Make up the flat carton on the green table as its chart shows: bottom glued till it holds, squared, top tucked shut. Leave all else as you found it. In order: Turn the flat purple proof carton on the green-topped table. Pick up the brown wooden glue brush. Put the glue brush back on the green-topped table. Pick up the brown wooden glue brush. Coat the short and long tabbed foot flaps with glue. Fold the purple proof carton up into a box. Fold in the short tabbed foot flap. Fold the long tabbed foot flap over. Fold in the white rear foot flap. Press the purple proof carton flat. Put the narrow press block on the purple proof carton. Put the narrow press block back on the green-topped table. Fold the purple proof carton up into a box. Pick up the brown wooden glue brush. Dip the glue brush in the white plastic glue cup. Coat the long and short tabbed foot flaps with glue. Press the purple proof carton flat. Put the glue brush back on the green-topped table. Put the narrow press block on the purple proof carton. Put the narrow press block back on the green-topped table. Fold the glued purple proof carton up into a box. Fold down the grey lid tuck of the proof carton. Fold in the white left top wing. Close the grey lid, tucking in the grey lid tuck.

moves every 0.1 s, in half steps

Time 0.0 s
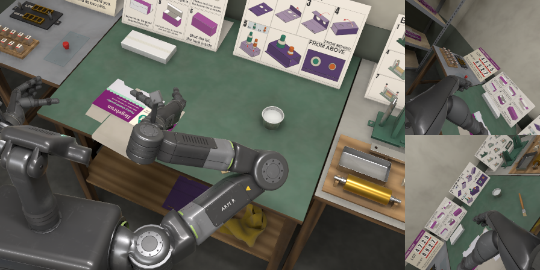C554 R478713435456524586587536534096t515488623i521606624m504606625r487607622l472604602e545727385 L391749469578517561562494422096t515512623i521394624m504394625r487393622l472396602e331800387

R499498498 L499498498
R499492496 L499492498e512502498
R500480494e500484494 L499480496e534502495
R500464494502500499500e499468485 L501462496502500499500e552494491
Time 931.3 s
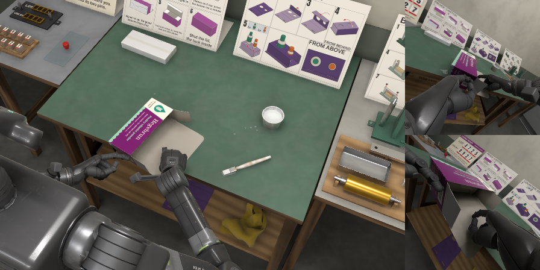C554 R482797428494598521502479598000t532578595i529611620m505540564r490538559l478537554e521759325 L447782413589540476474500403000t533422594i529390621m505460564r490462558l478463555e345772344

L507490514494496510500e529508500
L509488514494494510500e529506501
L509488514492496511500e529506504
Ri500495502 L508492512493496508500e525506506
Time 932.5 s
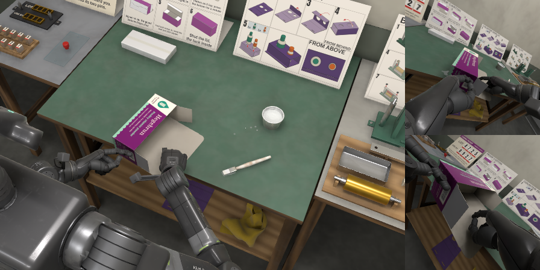C554 R482797428494598521502479598000t532578595i529610621m505540564r490538559l478537554e521759325 L448780416586545477478493403000t533422594i529390621m505460564r490462558l478463555e352774344

L497502504
hold
Ri499494502
hold
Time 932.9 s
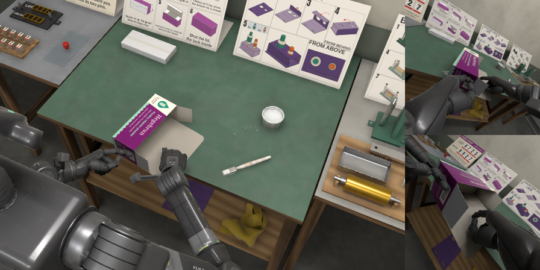C554 R482797428494598521502479598000t532578595i529610621m505540564r490538559l478537554e521759325 L448780416586545477478493403000t533422594i529390621m505460564r490462558l478463555e352774345

hold
hold
hold
hold
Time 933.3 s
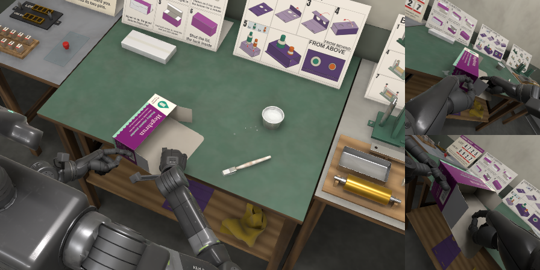C554 R482797428494598521502479598000t532578595i529610621m505540564r490538559l478537554e521759325 L448780416586545477478493403000t533422594i529390621m505460564r490462558l478463555e352774345

Li501499500
hold
hold
Ri500495502
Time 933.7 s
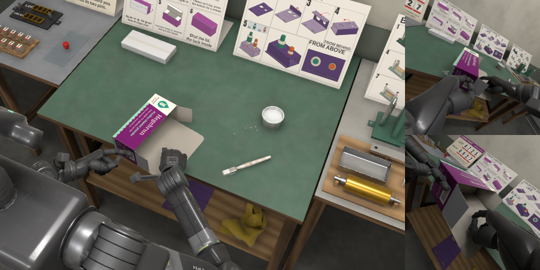C554 R482797428494598521502479598000t532578595i529610621m505540564r490538559l478537554e521759325 L448780416586545477478493403000t533422594i529390621m505460564r490462558l478463555e352774345

hold
hold
hold
hold
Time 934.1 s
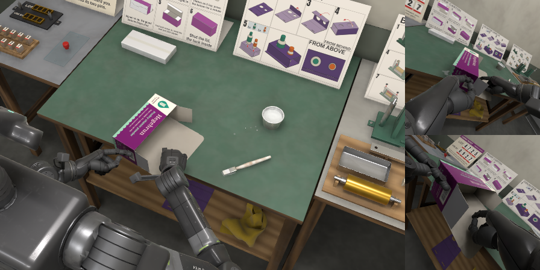C554 R482797428494598521502479598000t532578595i529610621m505540564r490538559l478537554e521759325 L448780416586545477478493403000t533422594i529390621m505460564r490462558l478463555e352774345

Ri500494502
Li499500500
hold
hold
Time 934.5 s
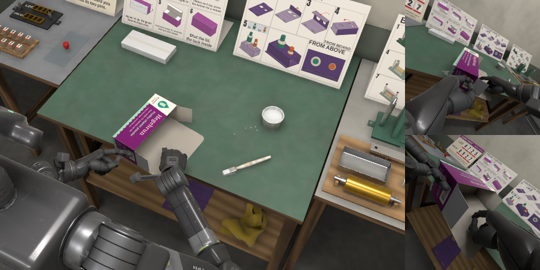C554 R482797428494598521502479598000t532578595i529610622m505540564r490538559l478537554e521759325 L448780416586545477478493403000t533422594i529390621m505460564r490462558l478463555e352774345

L502498504499500503500e499502507
L503498507e497504512
L504496509499500503500e497504517
L504498509497498504500i501500500e495504518
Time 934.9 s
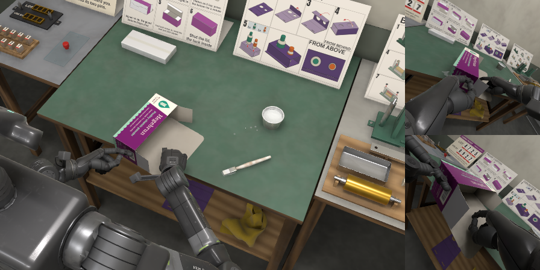C554 R482797428494598521502479598000t532578595i529610622m505540564r490538559l478537554e521759325 L449780417586546477478492403000t533422594i528392622m505460564r490462558l478463555e351775346

L504498509i501498499e496506520
L504498509e496506520
L504498509498500501500e498504514
Ri500494501 Li501494498
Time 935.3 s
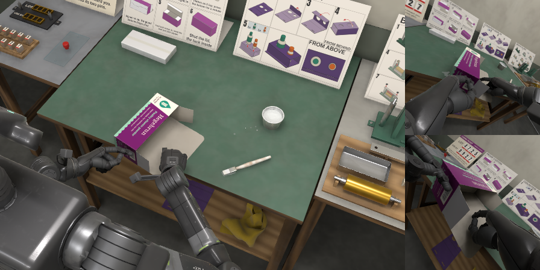C554 R482797428494598521502479598000t532578595i529610621m505540564r490538559l478537554e521759325 L449779418585547477479491403000t533422594i528395623m505460564r490462558l478463555e351775350

hold
Li501492497
Ri500493502 Li501492497
Ri500494502 Li502491496
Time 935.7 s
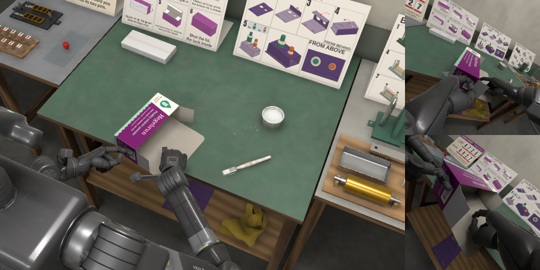C554 R482797428494598521502479598000t532578595i529611620m505540564r490538559l478537554e520759325 L449779418585547477479491403000t533422594i528394622m505460564r490462558l478463555e351775350

L498500501i502490496
Ri500494503 L494500496e482498504
L490500494e472496507
Ri500492503 L488500493e467494509
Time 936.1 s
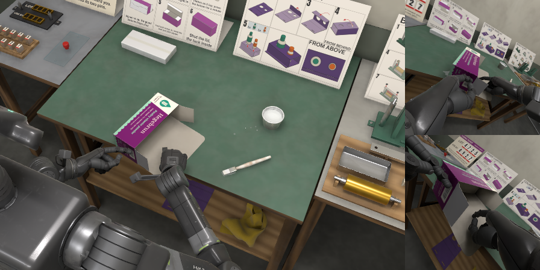C554 R482797428494598521502479598000t532578595i529612621m505540564r490538559l478537554e521759325 L448780416585547477479491403000t533422594i530385619m505460564r490462558l478463555e348775350

Ri500491503 L480498492i501497499e457492512
L472498491i499504502e443488516
Ri500491503 L465498492i499506503e442484512
L463498493
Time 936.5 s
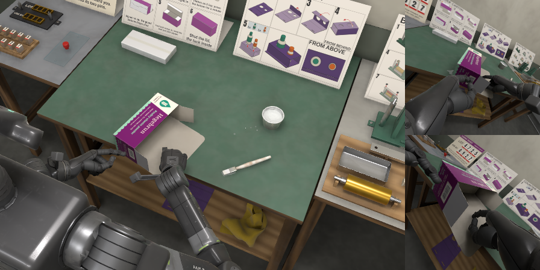C554 R482797429494598521502479598000t532578595i529611621m505540564r490538559l478537554e521759325 L443779415585548477479491403000t533422594i529389621m505460564r490462558l478463555e339773353

L476498496
Ri500491503
L498500501
hold
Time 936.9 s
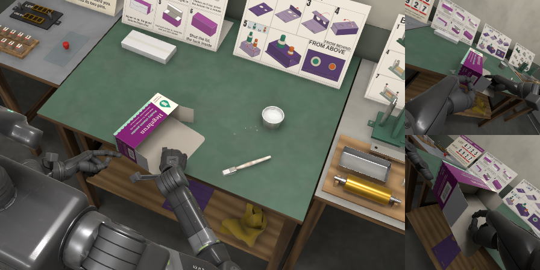C554 R482797429494598521502479598000t532578595i529610621m505540564r490538559l478537554e521759325 L440779414585547477479491403000t533422594i529390622m505460564r490462558l478463555e335771352

Ri499490504
R499506498 L500498504503502501500
R499500498 L495494509512508507500
R500490500i500492503 L489490514522516514500
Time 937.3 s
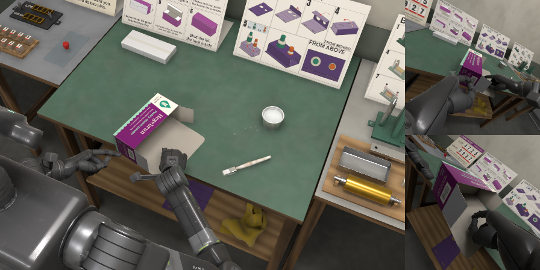C554 R482796428494598521502479598000t532578595i529608623m505540564r490538559l478537554e521759325 L440779415583551477476495403000t533422594i529390622m505460564r490462558l478463555e334771354

R501474502i500491502 L482488518528522518500
R503458501496502502500i499491502 L481486520530522517500
R510448502501508511500i500501499e518484500 L481486520531522518500
R517450499503516521500i500508497e516486488 L483484519531522518500
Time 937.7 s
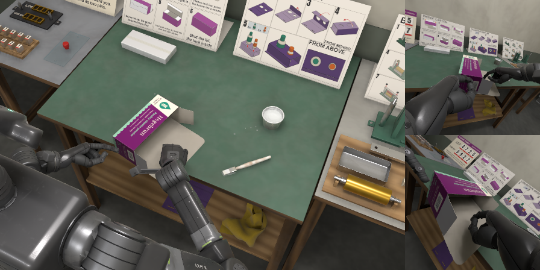C554 R483789428491597520506480598000t532578595i528602624m505540564r490538559l478537554e523757326 L436777418573565477462510408000t533422594i529390622m505460564r490462558l478463555e327769366

R523456498506522526500i501510497e511490477 L483482519531522518500
R523460498507522528500 L484482518530522517500
R523460498507522528500 L485482520530522517500
R524458500507524530500 L483482521531524518500
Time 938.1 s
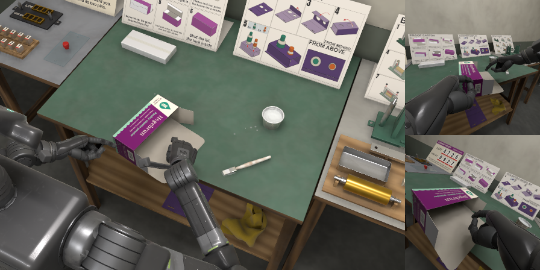C554 R487781428477593527524479595000t532578595i529610621m505540564r490538559l478537554e524755321 L432774422562577482448523418000t533422594i529390622m505460564r490462558l478463555e321765379

R521458499507524530500 L484480523531522518500
R522460500507524528500 L486478527531522518500
R521458501505522529500 L495474536530522517500
R521460501506520526500 L508470549528522518500
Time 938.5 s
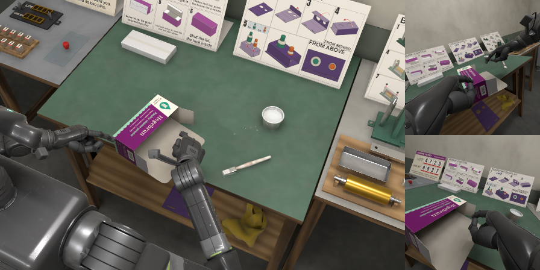C554 R490772428464586535542481589000t532578595i529610621m505540564r490538559l478537554e524756318 L430770428550586490433531433000t533422594i529390622m505460564r490462558l478463555e317759392

R514474502504514518500 L531468569519514513500
R507488501 L549468579510508506500
L541478558
L519490526
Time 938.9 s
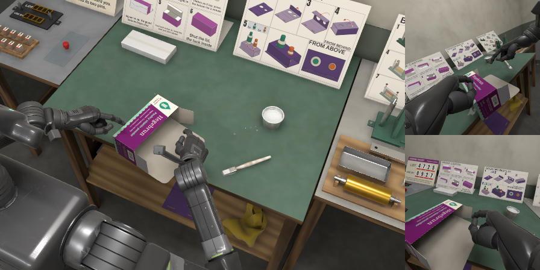C554 R492770428461584538547482586000t532578595i529610621m505540564r490538559l478537554e524756316 L437766440545589493428532438000t533422594i529390622m505460564r490462558l478463555e326758408

hold
hold
L500498500
hold
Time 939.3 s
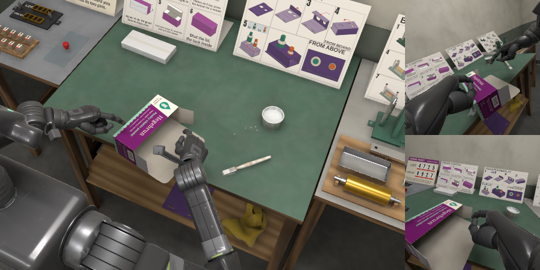C554 R491770428461584538547482586000t532578595i529610621m505540564r490538559l478537554e524756316 L436765440546589494428533438000t533422594i529390622m505460564r490462558l478463555e326758408

hold
R500500504
hold
R499500503
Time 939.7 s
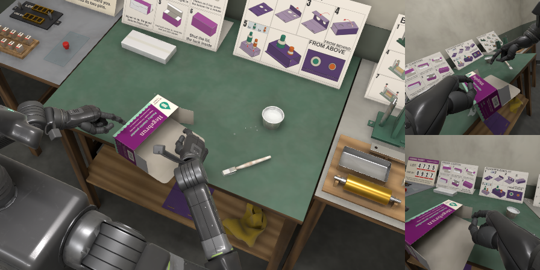C554 R491770429461584538547482586000t532578595i529610621m505540564r490538559l478537554e524756317 L437765440546589494428533438000t533422594i529390622m505460564r490462558l478463555e326758408

hold
hold
B500503497
B501514486
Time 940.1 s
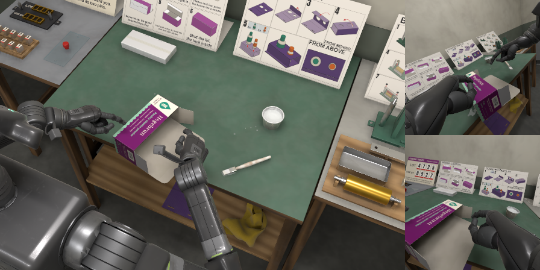C554 R492770428461584539547482586000t532578595i529610621m505540564r490538559l478537554e523756317 L437765440546589493428532439000t533422594i529390622m505460564r490462558l478463555e326758408

B504529470
B506543455
B507550448
B506548451
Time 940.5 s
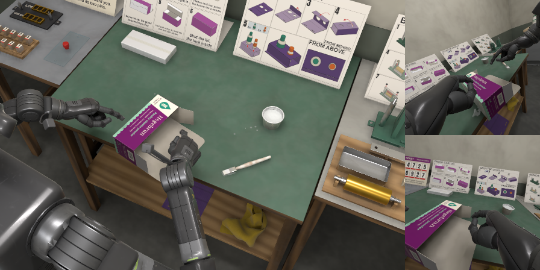C554 R486770429467584543558482580000t532578595i529610621m505540564r490538559l478537554e507756314 L433766447545589488421533448000t533422594i529390622m505460564r490462558l478463555e320758426

B505540459
B503526473
hold
hold
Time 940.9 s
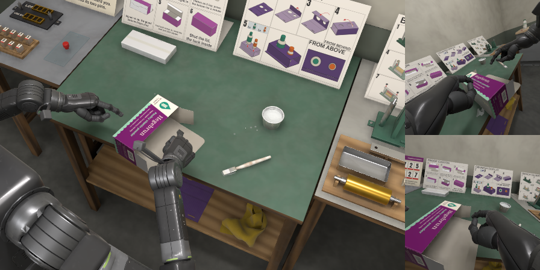C554 R484770429470584545563482576000t532578595i529610621m505540564r490538559l478537554e494756312 L433766450544589485418533453000t533422594i529390622m505460564r490462558l478463555e319759440

hold
hold
hold
hold
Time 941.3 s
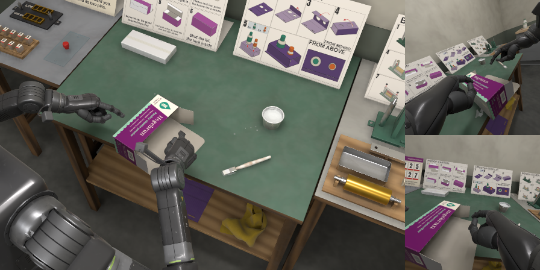C554 R485770428469584545563482576000t532578595i529610621m505540564r490538559l478537554e495756312 L433765450544589485418533453000t533422594i529390622m505460564r490462558l478463555e319758439

hold
hold
hold
hold
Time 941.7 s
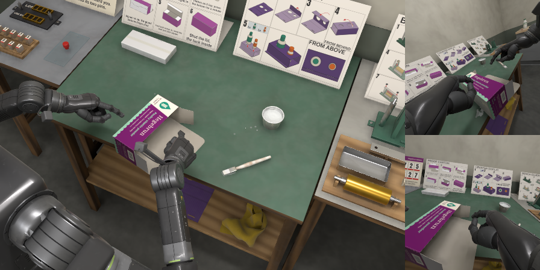C554 R485770428469584545563482576000t532578595i529610621m505540564r490538559l478537554e495756312 L433765450544589485418532453000t533422594i529390622m505460564r490462558l478463555e319758440

hold
hold
hold
hold
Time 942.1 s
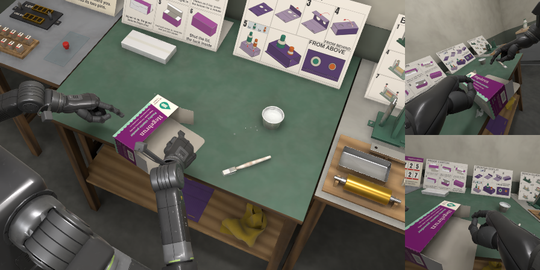C554 R485770428469584545563482576000t532578595i529610621m505540564r490538559l478537554e495756312 L433766450544589485418533453000t533422594i529390622m505460564r490462558l478463555e319758440

hold
hold
R519500518500492513500 L514496502508502514500
R540500537500486527500 L530494503513502528500
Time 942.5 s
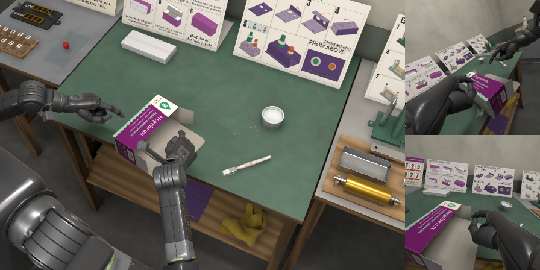C554 R486770430464583544561485578000t532578595i529610621m505540564r490538559l478537554e496755313 L434765450539591487416530455000t533422594i529390622m505460564r490462558l478463555e320758440

R559500549502482536500 L544494502517502537500
R563502551501480539500 L550502503517502537500
R563500551501480539500 L551516505514504529500
R560498550502482536500 L546532505509502516500
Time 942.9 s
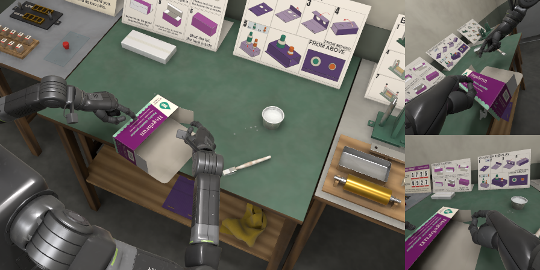C554 R497771439440570538553499585000t532578595i529610621m505540564r490538559l478537554e503749321 L443767451519598496410515458000t533422594i529390622m505460564r490462558l478463555e340758448

R559502556502482536500 L531540505
R554510562502484533500 L511534502501500502500
R540528575502488523500 L497524500
R526546578501494512500 L492514499
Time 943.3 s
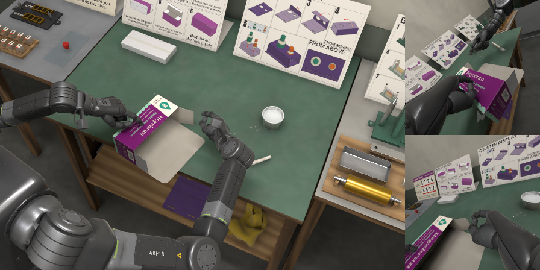C554 R506774451424557532543507590000t532578595i529610621m505540564r490538559l478537554e503749339 L446774451517599497410514459000t533422594i529389621m505460564r490462558l478463555e343760447

R511540554 L489510498
L488510497
R501502502
Li498505501
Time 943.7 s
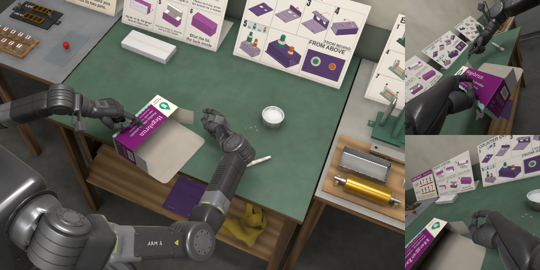C554 R507778456424556532543508590000t532578595i529610621m505540564r490538559l478537554e500749349 L444774451518598497410516459000t533422594i530386620m505460564r490462558l478463555e341760446

Li498506502
hold
L496504501
Li498506502
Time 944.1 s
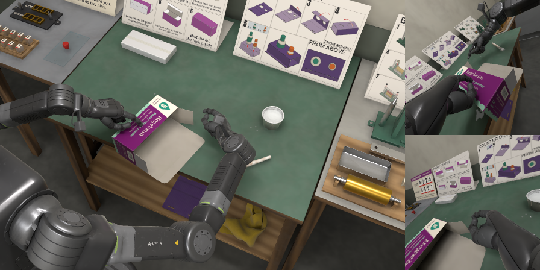C554 R507778456424556532543508590000t532578595i529610621m505540564r490538559l478537554e500749349 L444775451518598497410516459000t533422594i530387620m505460564r490462558l478463555e341761446

hold
R496496498 Li497507503
Li497506503
hold
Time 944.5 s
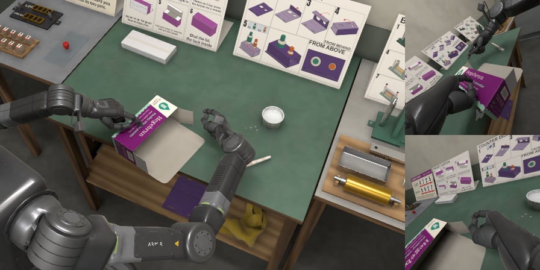C554 R507778456424556532543508590000t532578595i529610621m505540564r490538559l478537554e500749348 L444774451519598497410516459000t533422594i529387620m505460564r490462558l478463555e341761446

Li497508503
Li497509503
hold
Li497509503
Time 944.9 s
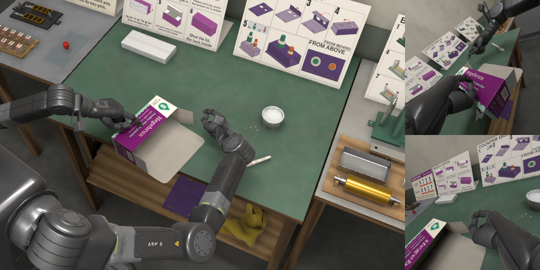C554 R507778456424556532543508590000t532578595i529610621m505540564r490538559l478537554e500749348 L445774451519598497410516459000t533422594i529389621m505460564r490462558l478463555e341761446

Li497509503
hold
hold
hold
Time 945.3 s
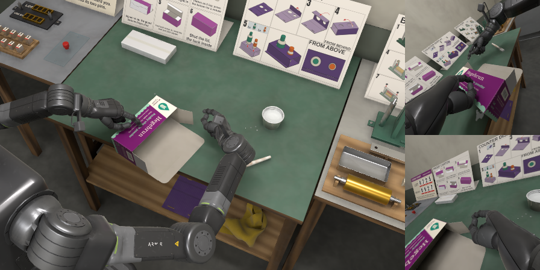C554 R507778456424556532543508590000t532578595i529610621m505540564r490538559l478537554e500749348 L445774451519598497410516459000t533422594i529390621m505460564r490462558l478463555e341761446

hold
Li497509503
hold
hold
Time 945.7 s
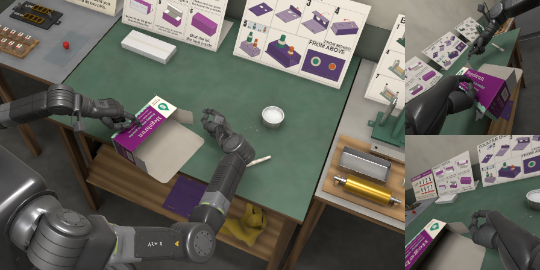C554 R507778456424556532543508590000t532578595i529610621m505540564r490538559l478537554e500749348 L445774451519598497410516459000t533422594i529391621m505460564r490462558l478463555e341761446

Li497508503
hold
hold
hold
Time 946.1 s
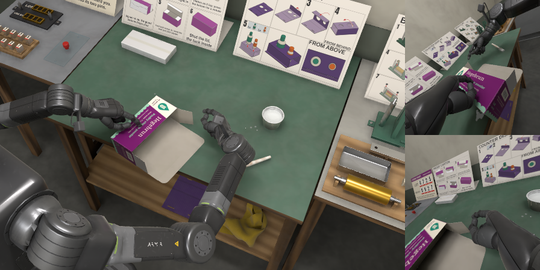C554 R507777456424556532543508590000t532578595i529610621m505540564r490538559l478537554e500749348 L445774451519598497410516459000t533422594i529391622m505460564r490462558l478463555e341760446

hold
hold
hold
Li497507502
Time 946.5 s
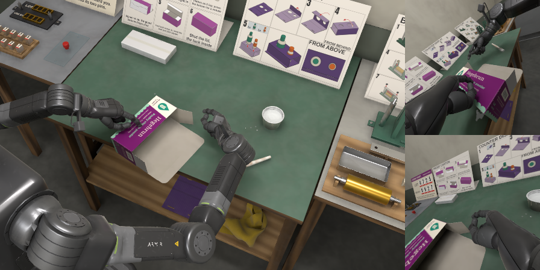C554 R507777456424556532543508590000t532578595i529610621m505540564r490538559l478537554e500749348 L445774451519598497410516459000t533422594i529391622m505460564r490462558l478463555e341760446

hold
hold
Li497506502
hold
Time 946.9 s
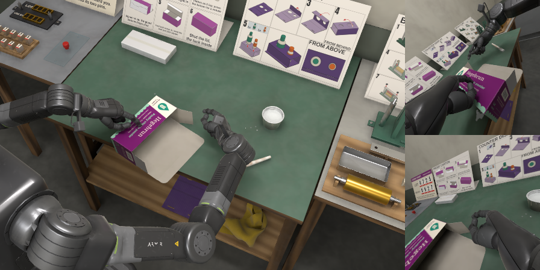C554 R507777456424556532543508590000t532578595i529610621m505540564r490538559l478537554e500749348 L445774451519598497410516459000t533422594i529391622m505460564r490462558l478463555e341760446

hold
hold
hold
hold
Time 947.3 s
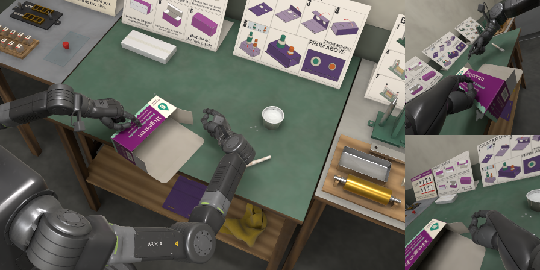C554 R507777456424556532543508590000t532578595i529610621m505540564r490538559l478537554e500749348 L445774451519598497410516459000t533422594i529391621m505460564r490462558l478463555e341760446

L498508507
L500508510i497505502
hold
hold
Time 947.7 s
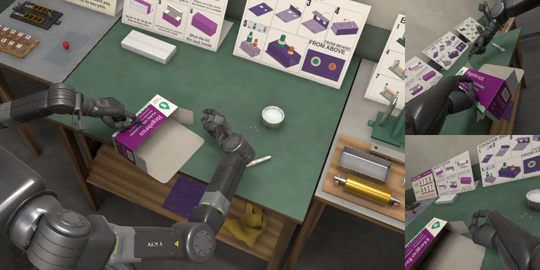C554 R507777456424556532543508590000t532578595i529610621m505540564r490538559l478537554e500749348 L445774452519598497410516459000t533422594i529389621m505460564r490462558l478463555e341760446

hold
hold
R482502506 L496506501
R466506511 Li497507503
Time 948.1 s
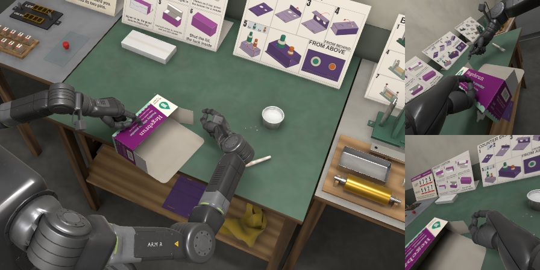C554 R505778457424556532543508590000t532578595i529610621m505540564r490538559l478537554e500749348 L445774452519598497410516459000t533422594i528389621m505460564r490462558l478463555e341760446

R452508513
R452508513
R454508515 Li498506502
R455508513
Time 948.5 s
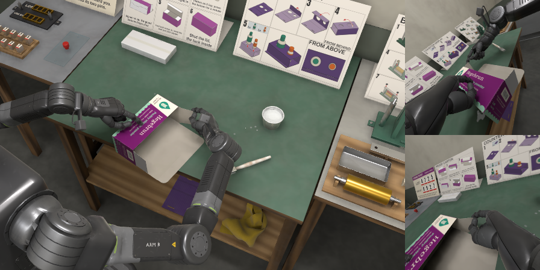C554 R496780459424556532543508590000t532578595i529610621m505540564r490538559l478537554e498752348 L445774452519598497410516459000t533422594i528389621m505460564r490462558l478463555e341760446

R462506503
R472504493 Li498507502
R486502481
R491500474500502500500 Li498508502
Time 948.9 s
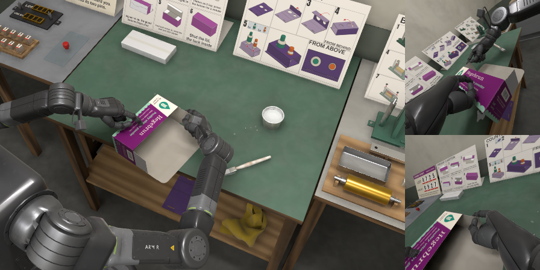C554 R492781458424557532543508590000t532578595i529610621m505540564r490538559l478537554e497754346 L445774452519598497410516459000t533422594i529389621m505460564r490462558l478463555e341760446

R488498474500508500500
R479500476500512500500
R468500481500516500500
R464498485500520500500 Li498508503
